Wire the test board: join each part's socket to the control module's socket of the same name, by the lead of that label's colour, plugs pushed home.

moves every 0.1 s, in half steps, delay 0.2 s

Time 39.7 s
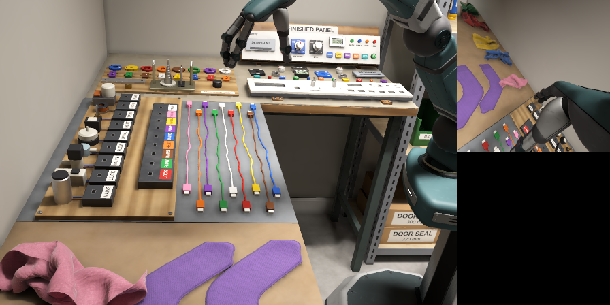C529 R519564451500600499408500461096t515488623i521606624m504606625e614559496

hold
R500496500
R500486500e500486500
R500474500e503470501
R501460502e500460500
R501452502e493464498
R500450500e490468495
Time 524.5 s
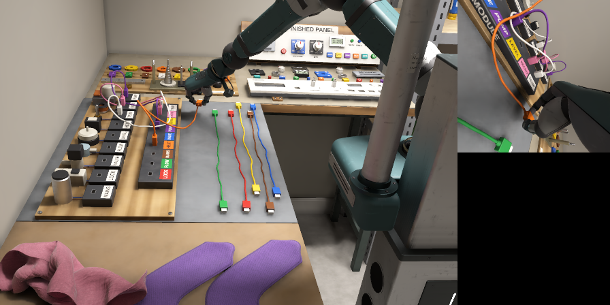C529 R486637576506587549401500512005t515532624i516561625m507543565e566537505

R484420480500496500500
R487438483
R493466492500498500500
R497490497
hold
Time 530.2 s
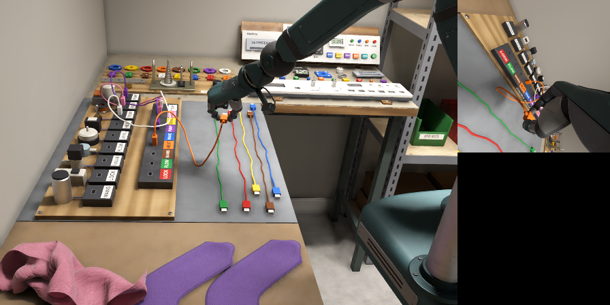C529 R499619496503587549400500506006t515533624i516562625m507544564e581516431

B500500564
R500500500 B500500555
B500500543
B500500530
R501500502 B500500515
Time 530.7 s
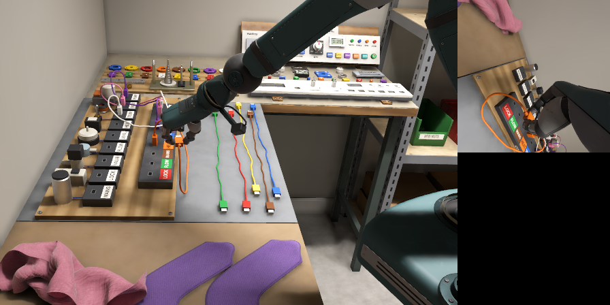C529 R478619464491587548402500482005t515533624i516562625m507544564e573516421

R501500504
hold
hold
hold
R505498524495510504500
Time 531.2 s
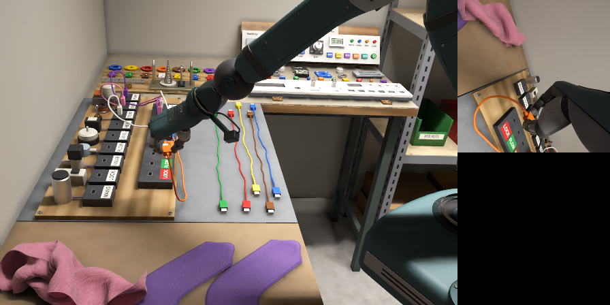C529 R475619459489587548402500478005t515533624i516562625m507544564e573516419

R509498552490522508500
R514498584485534512500
R517496605482542515500
R521496616481546518500
R523494620480546520500t501507498i501492498
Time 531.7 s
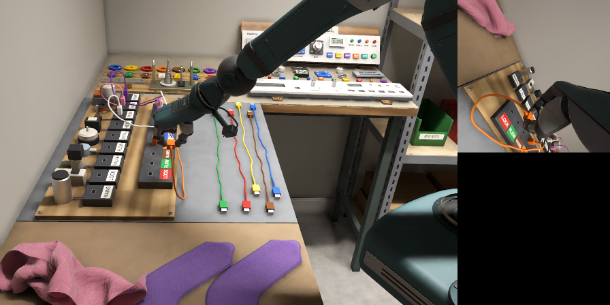C529 R477618472492590542400492497005t515533624i516562625m507544564e573517425

R522496618482544521500t501509497i501491497
R522494618482544521500t501510497i502490497m500501499
R524496617482542521500t501512497i502488496
R525496621483542523500t501513496i502487496
R527496620486540524500
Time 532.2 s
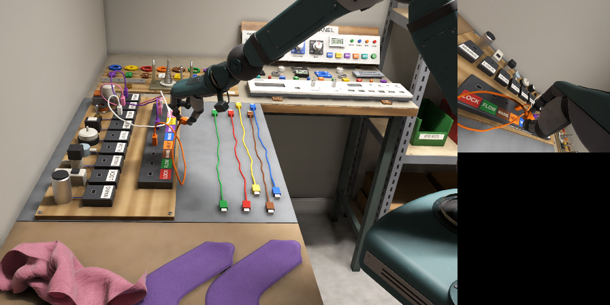C529 R482618499490595530409479536005t515533624i516561625m507545563e572521434

R526496618486540524500t502513496
R526498616486538526500i502486495
R523498615486538526500
R515496605484536531500
R502494591483536536500
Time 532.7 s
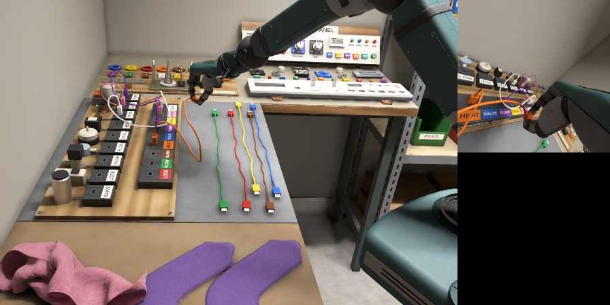C529 R488617532476595520438469573005t515533624i515561625m507545563e572530450

R481494558480532539500
R461496527479526542500
R446494503478524544500
R440494494477522547500
R436496489476518545500
